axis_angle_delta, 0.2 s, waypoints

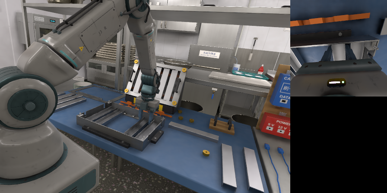R 565 4 834, 0 0 -100, 16 -99 0, 44. Base. Camera -63 -400 1221, 79 53 -32, 58 -81 11

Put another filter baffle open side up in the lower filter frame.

position: -0.1 0.0 0.5; rotation: -0.01 1.00 0.04 0.1; gripper: 5.5
base: 0.0 0.0 0.0
